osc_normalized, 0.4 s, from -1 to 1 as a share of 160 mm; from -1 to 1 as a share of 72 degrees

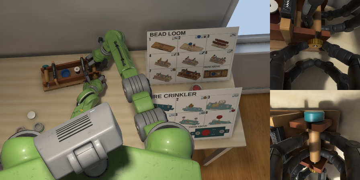R 621 78 47, -8 49 -87, 15 -85 -50, 15, tips 18 -16 145, 18 16 146, -18 15 145, -18 -16 145. L 548 66 35, 67 -7 -73, 16 -96 24, 21, tips 18 19 146, 18 -18 146, -18 -8 142, -18 7 142. Base. Camera -89 -91 1469, 37 -2 -93, -6 -100 0

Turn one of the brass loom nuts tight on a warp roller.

[0.001, -0.002, -0.001, 0.000, 0.000, 0.000, 0.99, 0.000, 0.000, 0.000, 0.000, 0.000, 0.000, 0.000, 0.000, 0.000, 0.000, 0.000, 0.000, 0.002, 0.033, 0.010, 0.553, 0.093, 0.004, 0.91, 0.001, -0.012, -0.001, 0.000, 0.013, -0.001, 0.000, 0.036, -0.022, 0.000, -0.031, -0.016, 0.000, 0.000, 0.000]
